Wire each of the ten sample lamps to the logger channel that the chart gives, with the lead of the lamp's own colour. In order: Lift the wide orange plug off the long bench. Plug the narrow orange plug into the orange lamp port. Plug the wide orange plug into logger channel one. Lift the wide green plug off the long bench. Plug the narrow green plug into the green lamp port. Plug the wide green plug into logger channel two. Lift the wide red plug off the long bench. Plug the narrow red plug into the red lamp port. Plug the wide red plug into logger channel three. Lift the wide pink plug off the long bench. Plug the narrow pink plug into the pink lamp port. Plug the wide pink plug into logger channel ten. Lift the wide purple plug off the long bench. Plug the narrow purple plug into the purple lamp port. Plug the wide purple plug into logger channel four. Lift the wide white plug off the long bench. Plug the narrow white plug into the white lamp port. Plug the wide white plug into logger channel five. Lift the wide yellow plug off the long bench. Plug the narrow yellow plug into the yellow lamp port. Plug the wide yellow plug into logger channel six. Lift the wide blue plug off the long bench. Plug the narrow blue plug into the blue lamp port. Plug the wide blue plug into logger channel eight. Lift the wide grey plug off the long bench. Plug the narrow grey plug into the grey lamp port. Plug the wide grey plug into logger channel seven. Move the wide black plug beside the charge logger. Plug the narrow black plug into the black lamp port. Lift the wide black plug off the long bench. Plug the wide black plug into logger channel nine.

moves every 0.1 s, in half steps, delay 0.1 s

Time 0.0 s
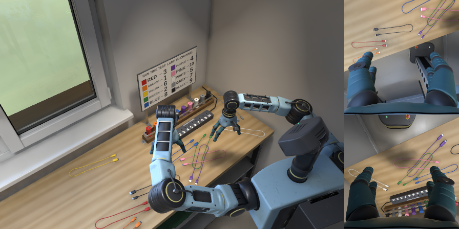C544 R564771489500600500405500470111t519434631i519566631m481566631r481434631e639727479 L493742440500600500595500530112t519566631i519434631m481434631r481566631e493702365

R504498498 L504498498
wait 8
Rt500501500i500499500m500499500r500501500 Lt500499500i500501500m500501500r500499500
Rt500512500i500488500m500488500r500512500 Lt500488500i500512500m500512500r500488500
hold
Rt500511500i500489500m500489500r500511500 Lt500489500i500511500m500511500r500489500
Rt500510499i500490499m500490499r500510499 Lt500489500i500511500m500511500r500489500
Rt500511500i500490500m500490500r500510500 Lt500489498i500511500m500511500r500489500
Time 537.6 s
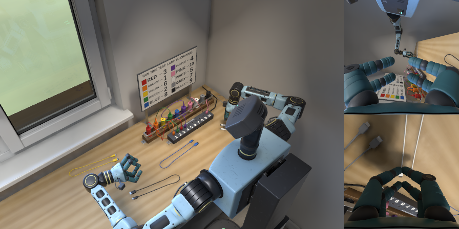C544 R582807552488599500486498401000t518494631i519507631m481507631r481494631e652748509 L463761436592499539508598484023t519519609i519480609m481481609r481520609e466774361

R494390496503474581500t500502498 L507488514491500495500
R489384496501478581500t500502499m500497498 L515472533480500490500
R482378495499482578500 L529448561460500481500
R476372491499482573500 L541426587443500474500
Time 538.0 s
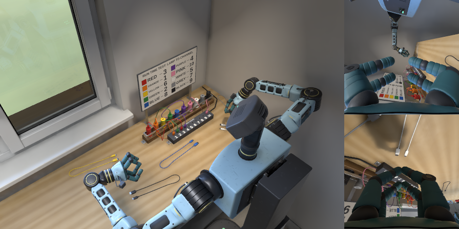C544 R580791550450587497502497400000t518494630i519507630m481507631r481494631e662727501 L464760438592499539510597480023t519519609i519480609m481481609r481520609e466774362

R468366484497482568500t500502499 L549410608431498466500
R460362477495480560500 L554402618425498463500
R452356469493478554500 L554400623422498462500
R443352463492478548500m500496499 L555400625422498462500
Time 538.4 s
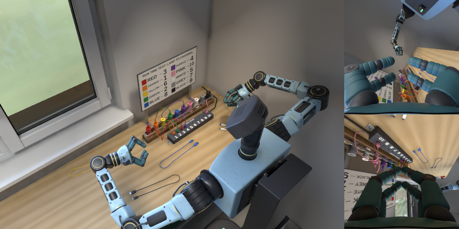C544 R575771548423563490512499401000t518494630i519507630m481507630r481494631e665722496 L471748453592498539523583449023t519519609i519480609m481481609r481520609e461770370

R435356456490478545500 L554400627422496462500e471454598
R427366448491478542500 L554402627420496462500e477446601
R416384440491476537500 L554404627420496462500e483440605
R405402430490478536500 L555408625425496463500e493438607
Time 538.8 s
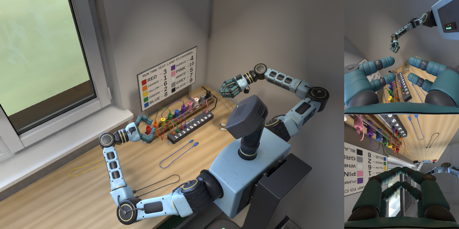C544 R564748542412543479523499403000t518494630i519507630m481507630r481494631e664725497 L480732473592497540536549420023t519519609i519480609m481481609r481520609e456764386

R392424421491478533500 L556420613434496467500
R380442411490480531500 L559436596448496474500
R370458402492482526500 L562460570466496485500
R365468398493484523500 L564476551482496491500
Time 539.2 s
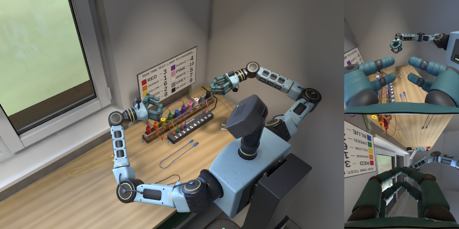C544 R548735531410527467534499406000t518494630i519507630m481507630r481494631e659733504 L489719492591497541541509409023t519519609i519480609m481481609r481520609e456755403

R369474401496488520500 L564490538
R380478406497492517500 L564494532
R397482418499496512500i500497498 L565496529
R417486433500498509500 L558496525
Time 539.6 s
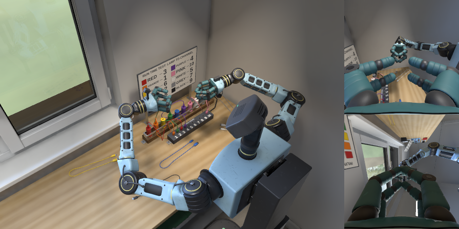C544 R528731517410516459542501409000t518494630i519507630m481507630r481494631e646744514 L499717500591497542542500409023t519519609i519480609m481481609r481520609e458754409

R441490450 L549496519
R462492467i500497499 L535498512
R480496481
R492496488501500502500
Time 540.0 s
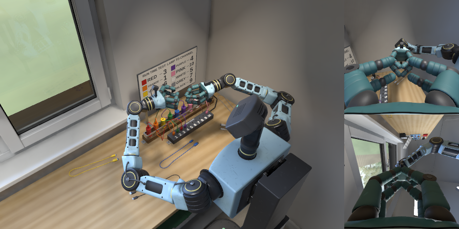C544 R517729509410513458543502410000t518494630i519507630m481507630r481494631e637748518 L507716504590497543543500409023t519519609i519480609m481481609r481520609e460754412

hold
R500498496
hold
hold
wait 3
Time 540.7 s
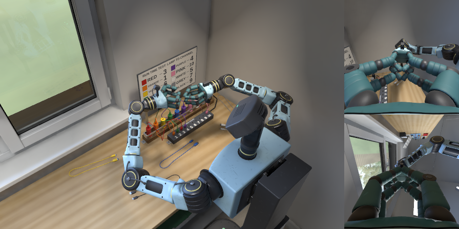C544 R515729508410512458543503410000t518494630i519507630m481507630r481494631e636749518 L508716504590496543543500410023t519519609i519480609m481481609r481520609e460754413

L498498496
Le496494497
Ri500496499
hold
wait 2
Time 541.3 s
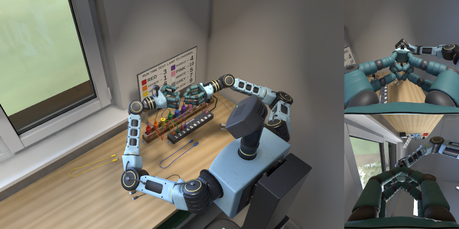C544 R515729508410512458543503410000t518494630i519507631m481507630r481494631e636749518 L507716504590496543543500410023t519519609i519480609m481481609r481520609e460754412

R510498502
R521496508
R543494517
R561490526
R575490533
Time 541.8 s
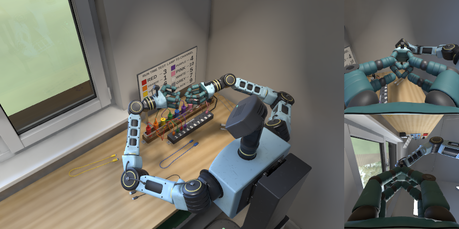C544 R518728509410512458542503409000t518494630i519507631m481507630r481494631e638748517 L507716504590496543543500410023t519519609i519480609m481481609r481520609e460753412

R579488536e557492471
R567490530e543498475
R550492521e529502482
R529496510e515502490
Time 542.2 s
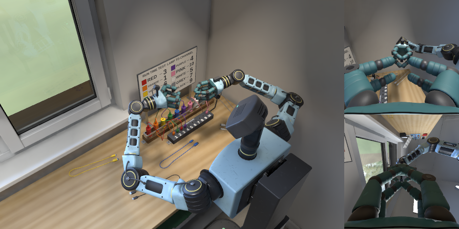C544 R530727514410512458542502409000t518494630i519507631m481507630r481494631e647746513 L508716504590496543543500410023t519519609i519480609m481481609r481520609e460753412

Re503506496
Ri500497498 L500500496
hold
hold
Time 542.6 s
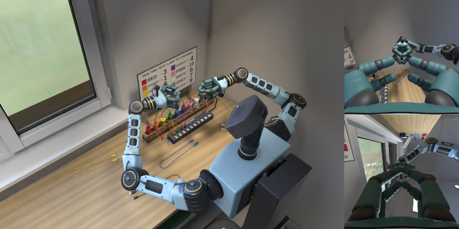C544 R533726516410512458542502410000t518494630i519507631m481507630r481494631e649747511 L508716504590496543543500410023t519519609i519480609m481481609r481520609e460753412

Rm500497499
R501498497i500497499
hold
Rt500499501i500500501m500499500r500500499
Rt500485505i500515505m500515505r500485505
Rt500462506i500534507m500534506r500469507
Rt500452503i500546503m500546503r500454503
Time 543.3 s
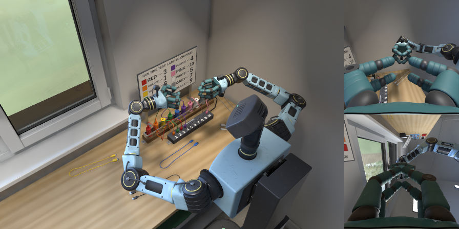C544 R533726516410512458543502410002t518491632i519509631m481509631r481492631e649747511 L508716504590496543543500410023t519519609i519480609m481481609r481520609e460753412

Rt500460498i500541499m500547497r500453497
Rt500472495i500535494m500534495r500465495
Rt500484495m500520495r500479495
Ri500512496
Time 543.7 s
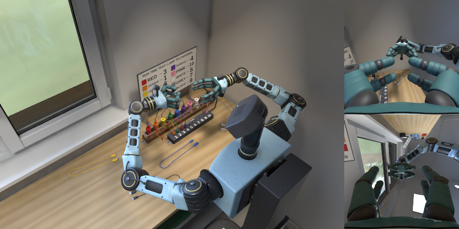C544 R533726516410512458543503410097t518442634i519555635m481557634r481444634e649747511 L508716504590496543543500410023t519519609i519480609m481481609r481520609e460753412

Rt500497498
R502508499502500495500t500511499i500490499m500489499r500510499
R504524503503502488500t500513500i500488500e498504501
R509556514504502471500t500512500i500489500r500511500e495504503
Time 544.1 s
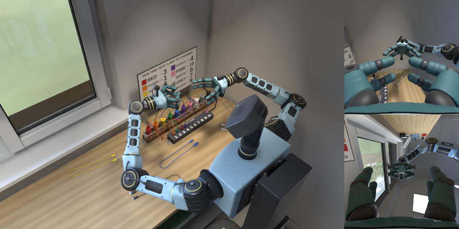C544 R533727516410513458543502410111t518435631i519565631m481564632r481436632e649747511 L508716504590496543543500410023t519519609i519480609m481481609r481520609e460753412

R517592527508506452500t500512500i500489500m500490500r500510500
R530622539509508436500t500512498i500489500m500489500r500511500
R542640551512514422500t500512494i500489498m500488496r500511498
R557644559512518417500t500514486i500489492m500489491r500510492
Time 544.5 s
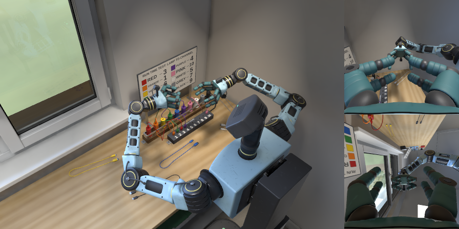C544 R535739520414532460541497409082t518452631i519550632m481550631r481450632e649746511 L508716504590496543543500410023t519519609i519480609m481481609r481520609e460753412

R568644565511524415500t500515483i500488486m500486485r500512486
R581638568511528415500t500513486i500485483m500485484r500515483
R590632568512532417500t500509490i500487485m500487486r500513485
R597626569512534419500t500508495i500490489m500491490r500510489
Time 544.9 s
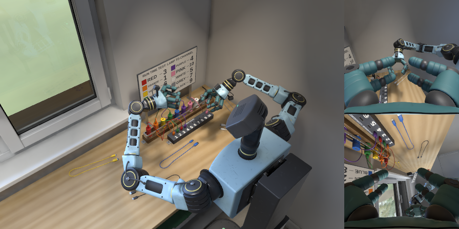C544 R545763530432568471527486405049t519470614i519536621m481534619r481464621e649745512 L508716504590496543543500410023t519519609i519480609m481481609r481520609e460753412

R603622568515536420500t500509497i500491493m500492494r500509493
R609618568516540422500t500503499i500492497m500491497r500509497
R615614565517542423500t500501499i500499500m500499500r500501500
R611612558518540430500t500504499i500497498m500497498r500503498
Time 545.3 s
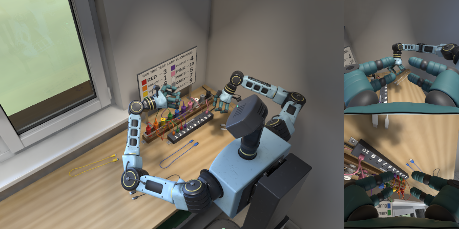C544 R562783541462592485502485401028t518480609i519524610m481523610r481476610e648745512 L508716504590497543543500410023t519519609i519480609m481481609r481520609e460753412

R598610549516536441500t500503500i500496499m500497499r500503499
R574610534514528456500t500502499i500495497m500495497r500505497
R546608518510518471500t500503498i500492496m500492496r500509496
R523596507t500499500i500499500m500499500r500502500
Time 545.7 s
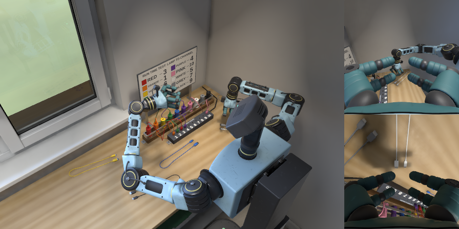C544 R579801550493600497478495403022t518482609i519520609m481520608r481480609e648747512 L508716504590497543543500410023t519519609i519480609m481481609r481520609e460753412

R509576500t500499501m500501502
R501550497
R501526497
Rr500499501
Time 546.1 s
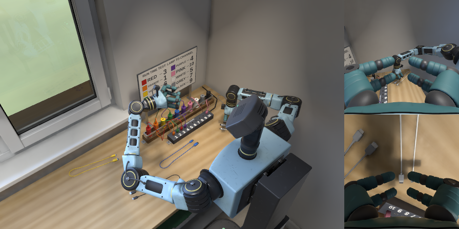C544 R582815551500600499474499403020t518481609i519518608m481518609r481483608e647750512 L508716504590497543543500410023t519519609i519480609m481481609r481520609e460753412

Ri500500501
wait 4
R498498496
hold
hold
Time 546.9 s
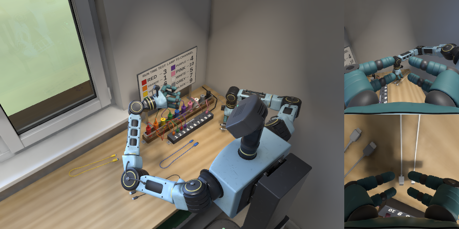C544 R582816551500600500474500403021t518481609i519518609m481518609r481482609e647751512 L508716504590496543543500410023t519519609i519480609m481481609r481520609e460753412

R498506496
R499518498
R499534498500502500500
R499546498e492512502
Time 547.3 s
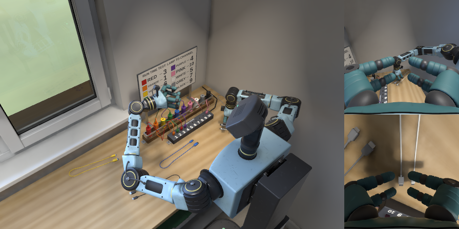C544 R581818551500600500474500403021t518481609i519518609m481518609r481482609e646751512 L508716504590496543543500410023t519519609i519480609m481481609r481520609e460753412

R499548498e490512502
R501542497
R501534497
R500528496
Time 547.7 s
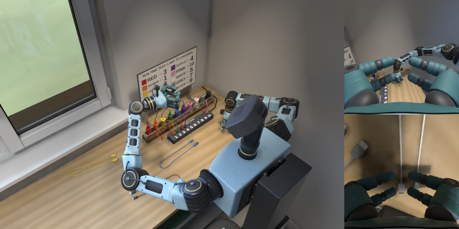C544 R581825551500600499473499404021t518481609i519518609m481518609r481482609e645753512 L508716504590496543543500410023t519519609i519480609m481481609r481520609e460753412

R499522498
R499514498
R499508498
hold
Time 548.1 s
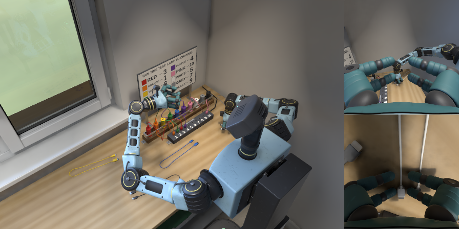C544 R581828551500600500473500404021t518481609i519518609m481518609r481482609e644754512 L508716504590496543543500410023t519519609i519480609m481481609r481520609e460753412

hold
Rt500505500i500495500m500495500r500505500
hold
hold
R501506497500502500500t500504501i500496501m500496501r500504501
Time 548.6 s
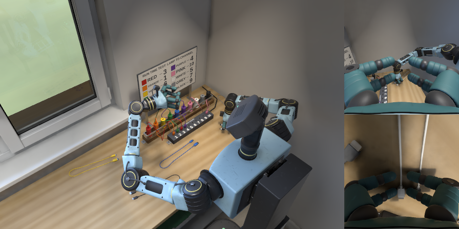C544 R581828551500600500473500404014t518485608i519515608m481515608r481485608e644755512 L508716504590496543543500410023t519519609i519480609m481481609r481520609e460753412

Rt500504501i500496501m500501501r500499501
Rt500504501i500496501
Rt500504501i500496501
Rt500504501i500496501
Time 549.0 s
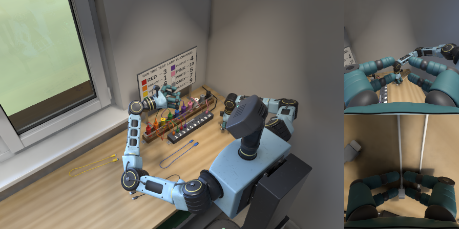C544 R581828551500600500473500404005t518490608i519510608m481514608r481486608e644754512 L508716504590496543543500410023t519519609i519480609m481481609r481520609e460753412

Rt500504501i500496501
Rt500504501i500496501
Rt500504501i500496501
Rt501504501i500495501
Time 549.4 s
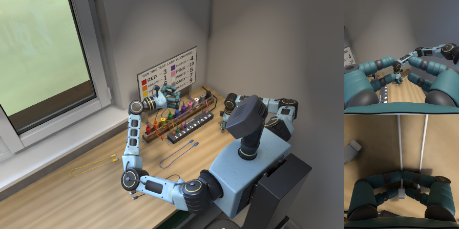C544 R581828551500600500473500404000t518494608i519507609m481515609r481485609e644754512 L508716504590496543543500410023t519519609i519480609m481481609r481520609e460753412

Rt501500500i500499499
Rt501501499i500497497m500497498r500503498
Rt501502498i500495496m500495497r500505497
hold
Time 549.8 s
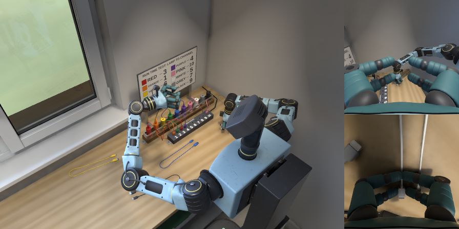C544 R581828551500600500473500404000t518494608i519507608m481514608r481486608e644755512 L508716504590496543543500410023t519519609i519480609m481481609r481520609e460753412

R502500499r500504499
R502494499m500497499r500503499
R502484499
R502470499
R501460497
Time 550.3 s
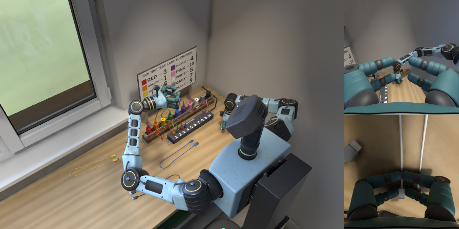C544 R581828551500600500473500404000t519494608i519507609m481513608r481487608e644754512 L508716504590496543543500410023t519519609i519480609m481481609r481520609e460753412

R501462497
R500472496
hold
hold
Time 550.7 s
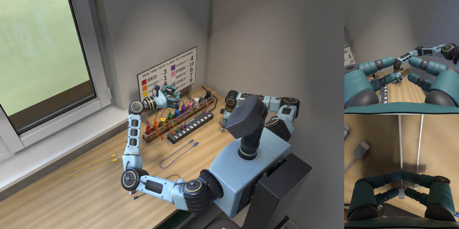C544 R581822551500600500473500404000t519494609i519507609m481513608r481487608e646752512 L508716504590496543543500410023t519519609i519480609m481481609r481520609e460753412

hold
hold
R499494498501496502500
R496488497501492506500
R494476496502482514500
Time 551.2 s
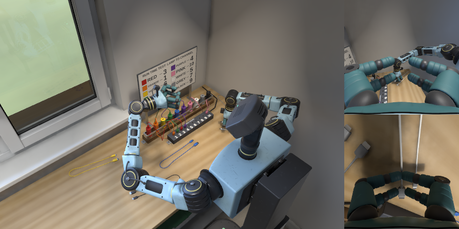C544 R581821551499600500473500404000t519494609i519507609m481513608r481487608e646752512 L508716504590496543543500410023t519519609i519480609m481481609r481520609e460753412

R488462494502474523500
R482444491504464536500
R473430486503460547500
R462414480501458559500
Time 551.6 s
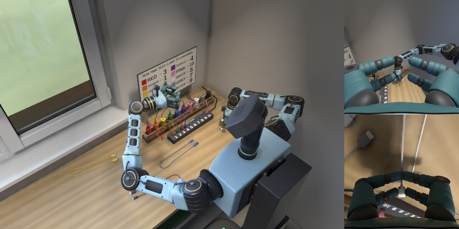C544 R579816551486599500488499401000t519494609i519506609m481513608r481487608e649748510 L508716504590496543543500410023t519519609i519480609m481481609r481520609e460753412

R454402473498458570500
R445392468496464575500
R441384464494470580500
R436378462490476578500
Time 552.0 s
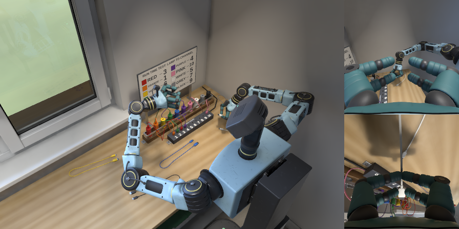C544 R571801546453588493510498401000t519494609i519506609m481513608r481487608e657739506 L508716504590496543543500410023t519519609i519480609m481481609r481520609e460753412

R432374459489480576500
R430370456488482568500
R429366452487482561500 L496498495
R427362448485482553500 L484500490
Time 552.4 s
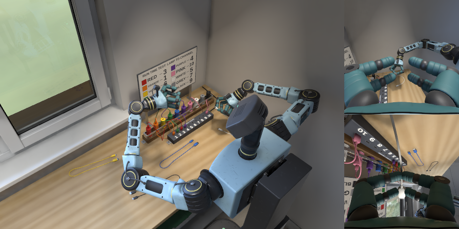C544 R560781540425564483522499402000t519494609i519506609m481513608r481487608e660733503 L508716504590496543543500410023t519519609i519480609m481481609r481520609e460753412

R424358447486482546500 L466500480
R422358444487482542500 L435502465
R419358441488482539500 L411502452
R414368435487484537500 L414502454
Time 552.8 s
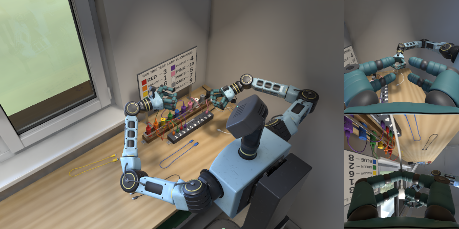C544 R548759532414543472531499405000t519494609i519506609m481513608r481487608e659734504 L502716501590497543543500410023t519519609i519480609m481481609r481520609e459754410

R409378430486484535500 L440502466
R401396423486486535500 L486500489
R395410419486488535500 L524498509
R389430415487492533500 L550496521
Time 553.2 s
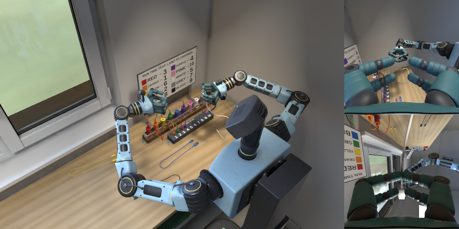C544 R533740522411524462539500408000t519494609i519506609m481513608r481487608e652742510 L493717497590496543543500410023t519519609i519480609m481481609r481520609e457754406

R392444416487494533500 L558496525e508496523
R401460423489496527500 L561496526
R417468433490496525500 L558498524
R440478449493498519500 L549498519
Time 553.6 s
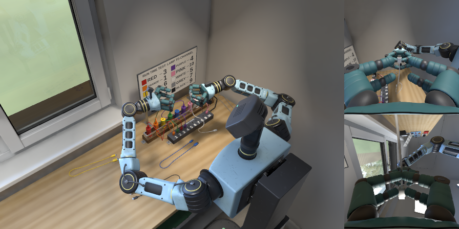C544 R516732510410507458543500410000t519494609i519506609m481513608r481487608e639751516 L502716501590496543543500410023t519519609i519480609m481481609r481520609e458754409

R459484464495500513500 L535498514
L521498508
R490496487497500504500
Re495498503
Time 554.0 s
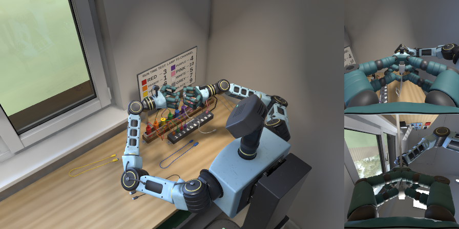C544 R510729505410500457543501410000t519494609i519506609m481513608r481487608e631755518 L507716504590496543543500410023t519519609i519480609m481481609r481520609e460754412

hold
hold
hold
hold
